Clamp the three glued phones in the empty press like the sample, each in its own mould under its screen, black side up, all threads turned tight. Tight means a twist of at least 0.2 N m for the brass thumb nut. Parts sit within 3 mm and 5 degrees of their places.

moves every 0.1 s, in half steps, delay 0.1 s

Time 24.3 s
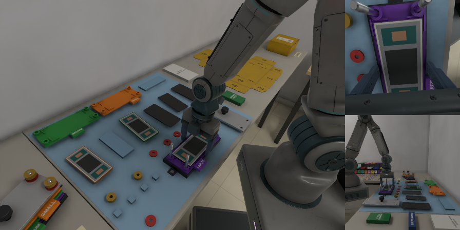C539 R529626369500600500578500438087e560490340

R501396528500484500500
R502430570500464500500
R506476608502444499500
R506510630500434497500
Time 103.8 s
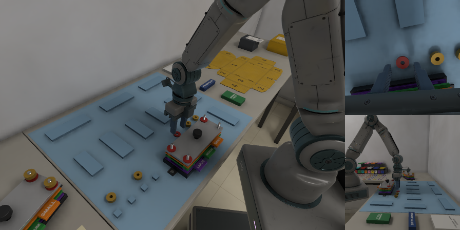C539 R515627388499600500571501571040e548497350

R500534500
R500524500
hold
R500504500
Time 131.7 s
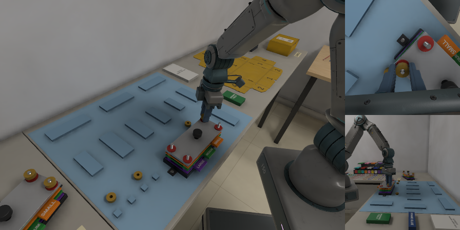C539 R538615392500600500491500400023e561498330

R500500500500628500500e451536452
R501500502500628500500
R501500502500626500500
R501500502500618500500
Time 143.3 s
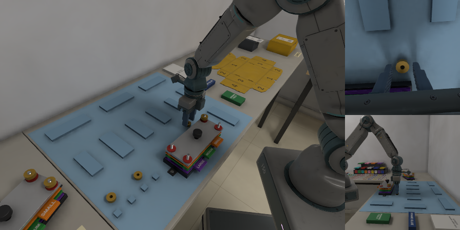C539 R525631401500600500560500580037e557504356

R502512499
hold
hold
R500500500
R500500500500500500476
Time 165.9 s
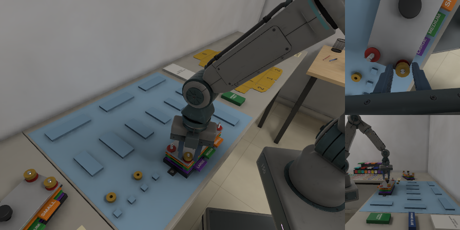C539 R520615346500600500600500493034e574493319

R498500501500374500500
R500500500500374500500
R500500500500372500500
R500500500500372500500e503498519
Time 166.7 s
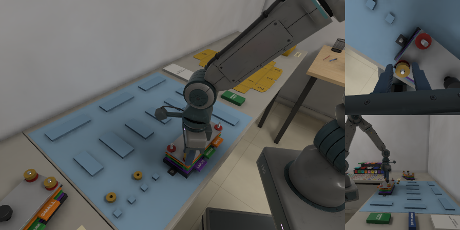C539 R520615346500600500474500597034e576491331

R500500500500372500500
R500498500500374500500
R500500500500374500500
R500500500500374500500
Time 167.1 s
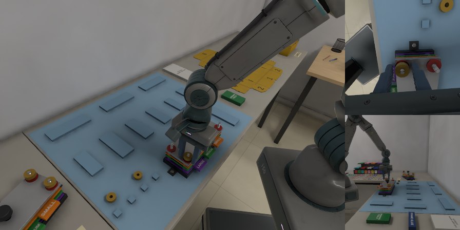C539 R520615346500600500413500550034e576491334

R500500500500372500500
R500500500501372502500
R502500499501374502500e503498510
R502500499500374500500
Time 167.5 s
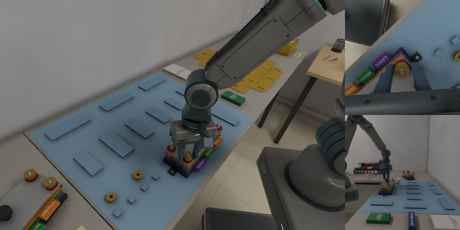C539 R520615346500600500407500463034e577490338

R500500500500382500500
R500500503500422500500
R501500502500468500500
hold
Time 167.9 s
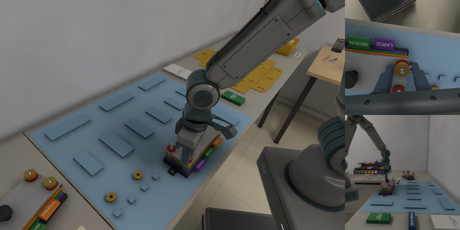C539 R520615347500600500461500408034e578490341

hold
R500500500500512500479
R500500500500530500500
R500500500500568500500
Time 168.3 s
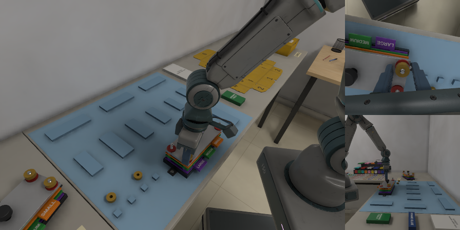C539 R520615346500600500459500409032e577490341

R500500500500602500500
R500500500500622500500
R500500500500626500500
R500500500500628500500
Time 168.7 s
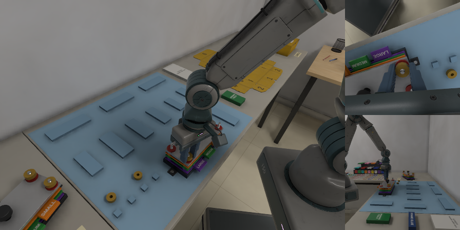C539 R520615346500600500408500461024e577490337

R500500500500628500500
R500500500500628500500
R500500500500626500500
R500500500500626500500
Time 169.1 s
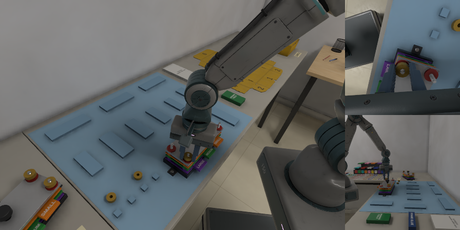C539 R520615346500600500412500548024e576490334

R500500500500628500500e496502474
R500500500500628500500
R500500500500626500500
R501500502500626500500
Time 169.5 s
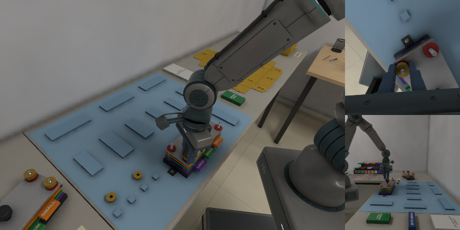C539 R520615346500600500482500598024e575491329

R501500502500628500500
R501500502500628500500
R501500502500628500500
R501500502500626500500
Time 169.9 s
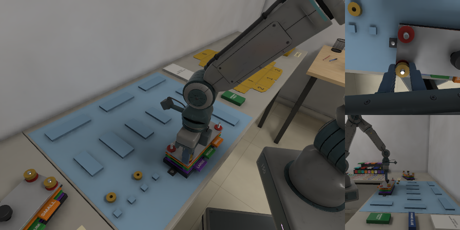C539 R520616346500600500566500575024e575492325

R501500502500626500500e496506464
R500500500500628500500
R500500500500628500500
R500500500500626500500
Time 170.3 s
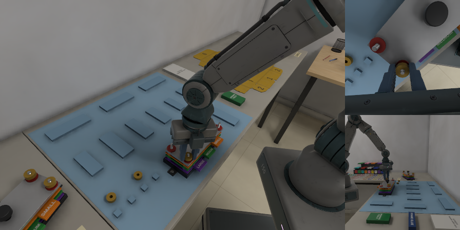C539 R520616346500600500600500507023e574493319

R500500500500626500500
R500500500500628500500
R500500500500628500500
R500500500502626499500
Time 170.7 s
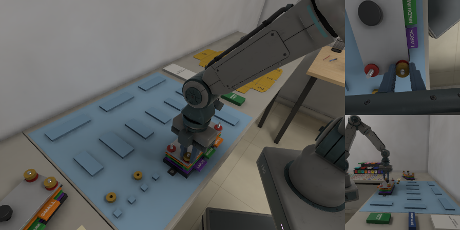C539 R520616346500600500567500426023e572495311

R500500500500618500500e483528441
R498500501500578500500
hold
R498500501500508500500
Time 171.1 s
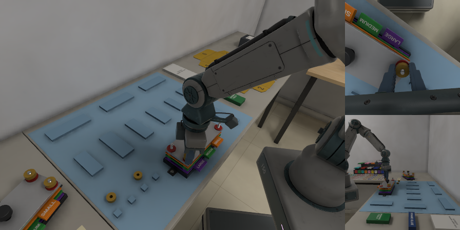C539 R520616346500600499496499400023e569500301

hold
hold
R498500501500550500500
R498500501500592500500
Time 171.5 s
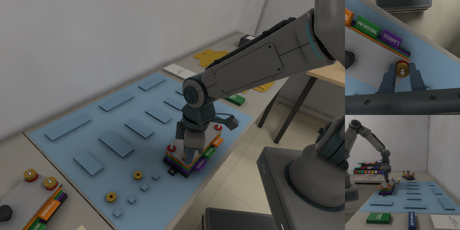C539 R520616346500600499495499400023e569500301

R498500501501576502500
R498500501500534500500
R501500502500510500500
hold
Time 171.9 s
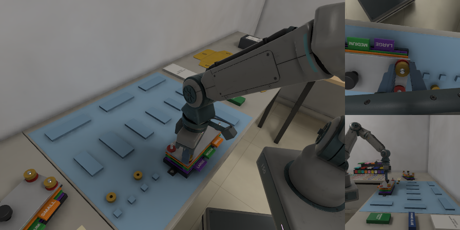C539 R520616346499600500454499411024e567503295

R501500502502502499513
hold
R500500500500502500500
hold
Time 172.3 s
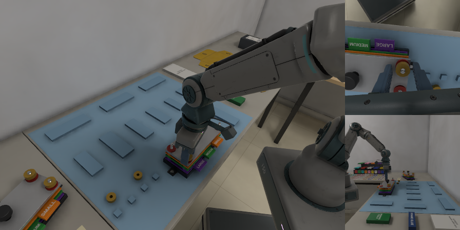C539 R520616346500600500453500412037e567504294

R500496500500500500500
R499476498500494500500
R490458495500482500500
R471466485500452500500
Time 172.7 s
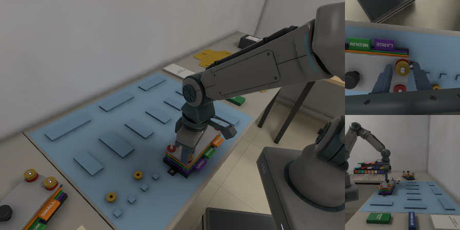C539 R519614346500600500454500411037e569503294

R448490476500420500500
R434510469502396499500
R430514468500388500500
R429516466500384500500
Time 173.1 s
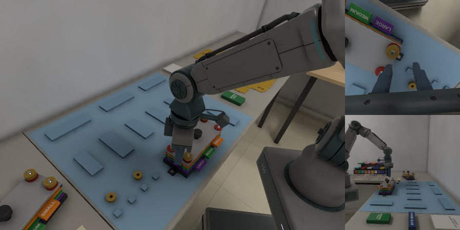C539 R511611342500600500502500400037e568501298

R429518466500384500500
R429518466500384500500
R429518466498384501500
R430518468497384500500
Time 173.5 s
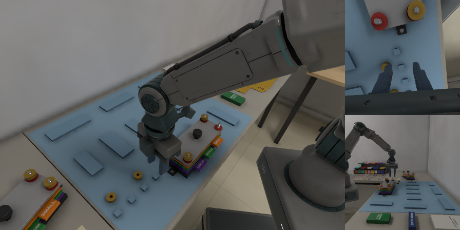C539 R496614335500600501574500433037e560504303

R430516468500384500500
R430516465500384500500e458530515
R430518465498384501500e456532517
R432520466498384501500
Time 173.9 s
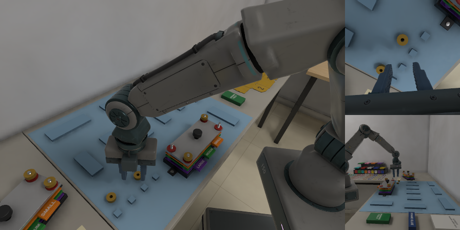C539 R480618327500600500598500519037e549511308

R436522471500390500500
R459530480500412500500
R482536492500438500500
R497526500498466501500
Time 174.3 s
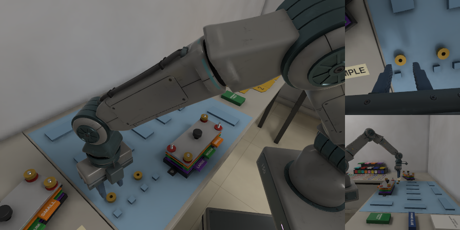C539 R469624322501600500563499578037e542517312

hold
hold
hold
R500518500500500500500
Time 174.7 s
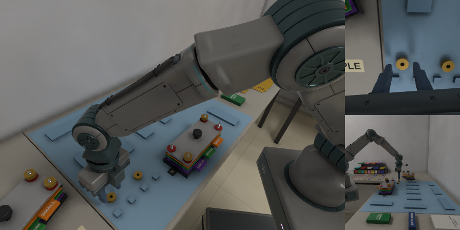C539 R469626322500600500555500584037e541517313

R500536500
R500538500
R500524500
R502512499
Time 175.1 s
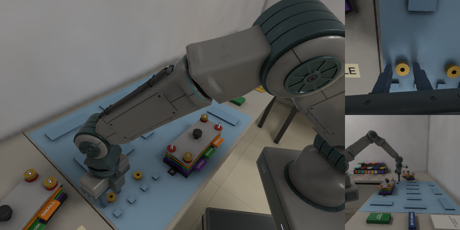C539 R469632322500600500554500584037e539520313

hold
hold
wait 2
R501500502500500500476
hold
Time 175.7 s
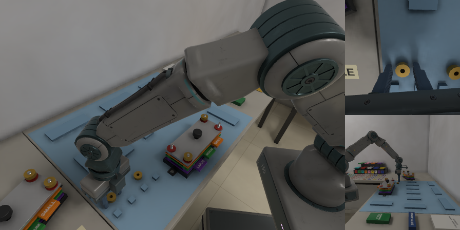C539 R469633322500600500554500584037e538521313

hold
hold
R500496500500498500500
R504478505500488500500
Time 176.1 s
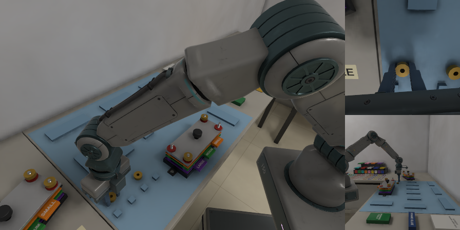C539 R469633322500600500554500584023e539521313

R511458509500472500500
R525454520500440500500
R537462531500412500500
R545470540500394500500
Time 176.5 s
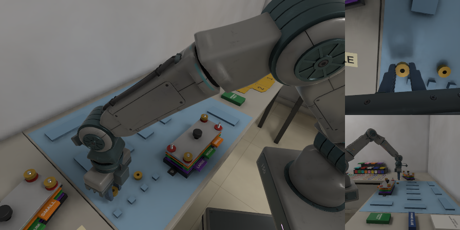C539 R471626324500600500535500594023e542516316

R546470542500388500500
R545468540500386500500
R547468539500386500500
R548470541500386500500e543466544
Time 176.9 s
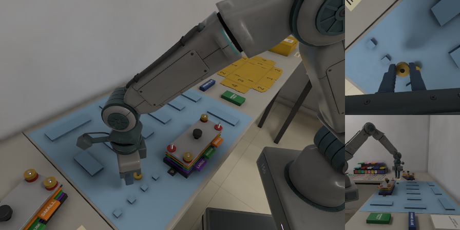C539 R481620332500600500460500592023e550507328

R548470541500386500500
R547470539502384499500
R545468540503384500500
R545470540500386500500
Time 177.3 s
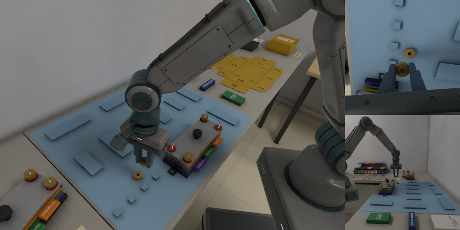C539 R492613342500600500403500524023e561498340

R548470541500386500500
R548470541500386500500
R547470539500386500500
R544472539502388499500
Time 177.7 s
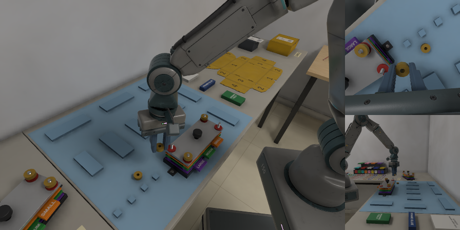C539 R501607350499600500415500447023e572494346

R540480537502392499500
R527502522500414500500
R511524509500438500500
R501524502500466500500
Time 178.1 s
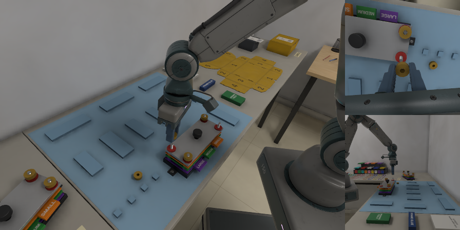C539 R508604356500600501462500407023e577492349

R500510500
hold
hold
R498512501
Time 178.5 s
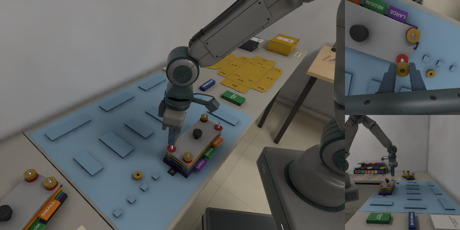C539 R508607356500600500477500403023e576493351

R498520501
R498526501
R500522500
R502522499
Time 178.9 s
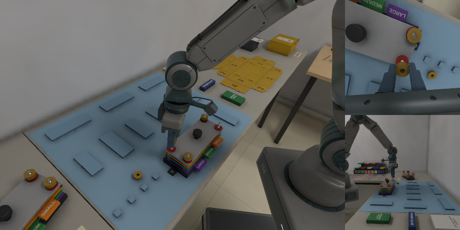C539 R508611356500600500477500403023e573494352

R500520500e489508515
R500512500
R500504500
hold
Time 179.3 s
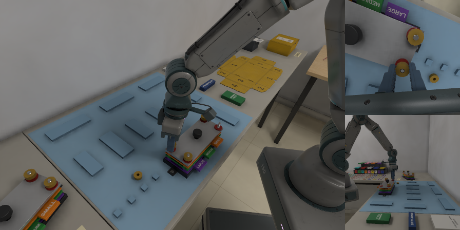C539 R508614356500600500477500403023e572495354

hold
R500502500500550500500
R500502500500600500500
R500500500500626500500
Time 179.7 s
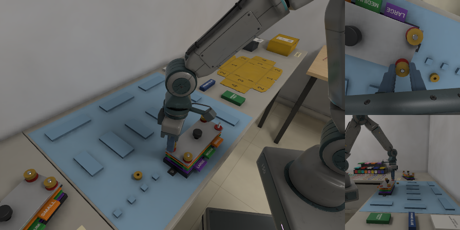C539 R508614356500600500466500406023e572495353

R500500500500628500500
R500500500500628500500
R500500500500626500500
R500500500498626501500
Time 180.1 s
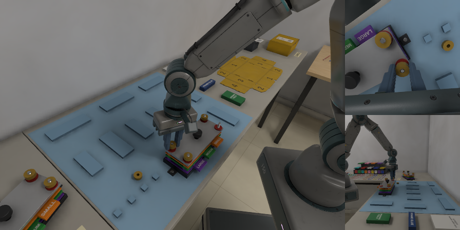C539 R508614356500600501405500467023e571494348

R500500500498628501500
R500500500500628500500
R500500500500628500500
R500500500500626500500
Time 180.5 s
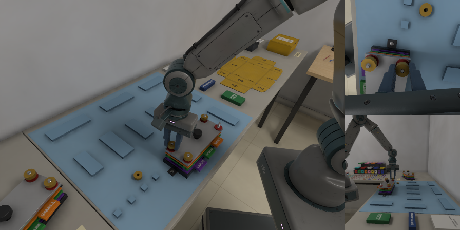C539 R508614356500600500422500563023e569494341

R500500500498626501500
R500500500498628501500
R500500500500628500500
R500500500500626500500
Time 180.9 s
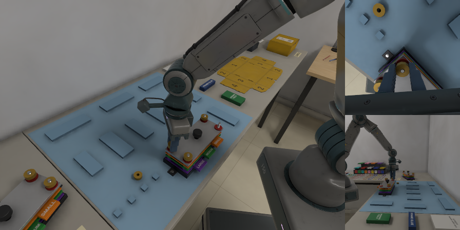C539 R508615356500600500489500599023e569494337

R500500500500626500500
R500500500500628500500
R500500500500628500500
R500500500500626500500
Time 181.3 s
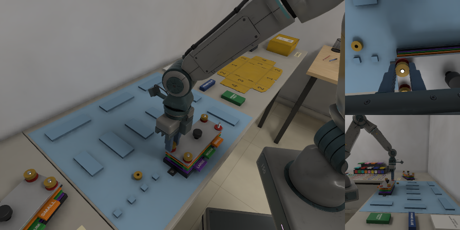C539 R508615356500600500571500571023e567495332

R500500500500626500500e489508462
R500500500500628500500
R500500500500628500500
R500500500500626500500
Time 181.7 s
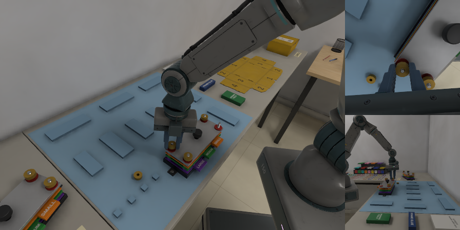C539 R508615356500600500597500477023e564497323

R500500503500626500500
R500500503501626502500
R500500503501628502500
R500500503500628500500
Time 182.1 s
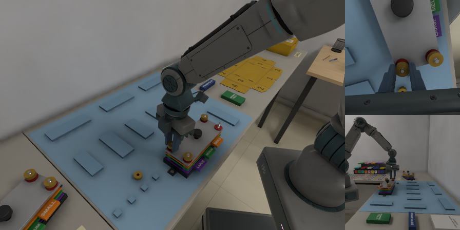C539 R508615356500600500543500410023e562500315

R500500503500626500500
R501500502501626502500
R501500502500620500500e475542431
R501500502500578500500
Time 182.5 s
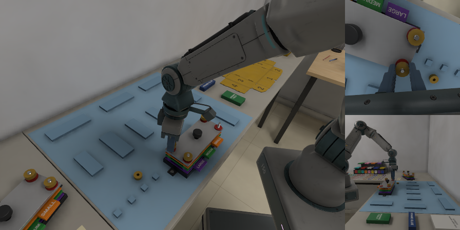C539 R508615356500600500467499406023e560503308

hold
hold
R500500503502500499500
hold
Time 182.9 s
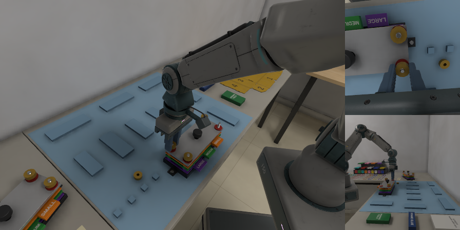C539 R508615356500600499437499422023e557507301

hold
R501500502500450500511
R501500502500400500500
R501500502500374500500
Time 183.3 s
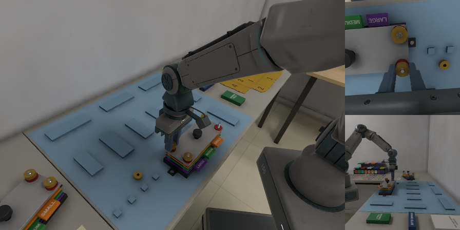C539 R508615356500600499446499416032e558507302

R500500500502372499500
R500500497500372500500
R500498500500374500500
R500498500500374500500
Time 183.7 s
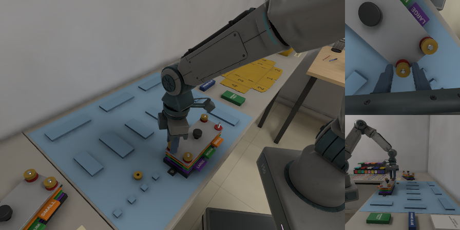C539 R508615356500600500542500409034e562499315

R500500500500374500500e513486536
R500500500500374500500
R502500499500374500500
R500500500500372500500
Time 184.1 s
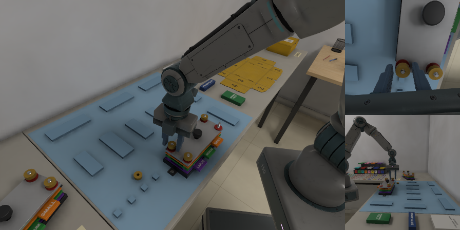C539 R508615356500600500594500465034e564497321

R500500500500372500500
R500500500500374500500
R500500500500374500500
R500500500499374498500
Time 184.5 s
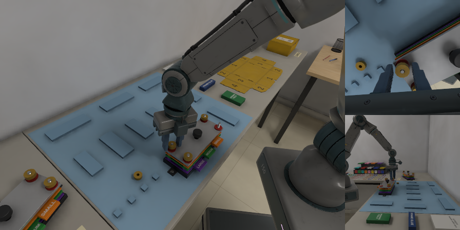C539 R508615356499600500586500552034e566495328

R500500500499372498500
R500498500500372500500
R500498500500374500500
R500500500500374500500
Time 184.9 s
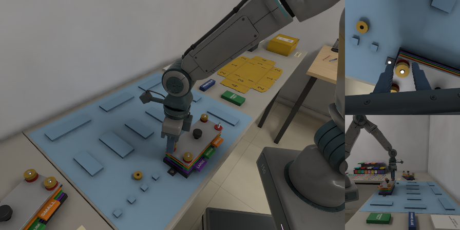C539 R508615356500600500502500600034e568494336

R500500500500374500500
R500500500500374500500e504498520
R500500500500374500500
R499500498500372500500
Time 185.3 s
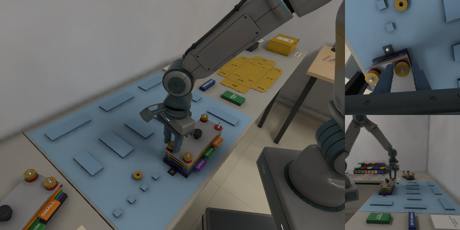C539 R508615356500600500431500572034e569494340

R500500500500372500500
R500500500500374500500
R500500500500374500500
R500500500500372500500
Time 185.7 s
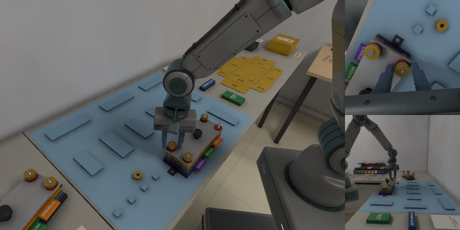C539 R508615356500600500400500491034e570494345

R502500499500380500500
R500500500500424500500
R500500500498470501500
hold
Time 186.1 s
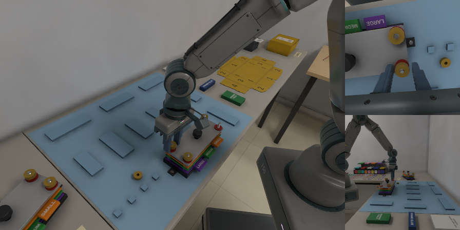C539 R508615356500600501435501424034e571495350

R500500500500500500500
hold
hold
R500500500500504500479
